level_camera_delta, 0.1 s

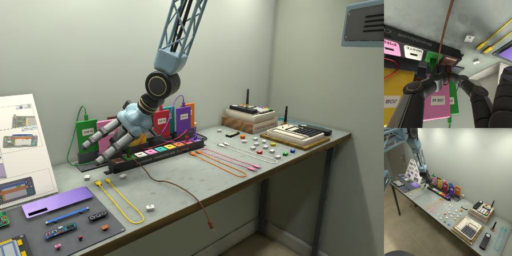R -242 329 870, -58 79 22, -45 -8 -89, 1, tips 0 -11 174, 30 123 159, 0 13 178, -30 126 155. Base. Camera 1231, 0 29 96, 100 0 0

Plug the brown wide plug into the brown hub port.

R500504499500500500499t500504498i500503497m500493497 B500500500
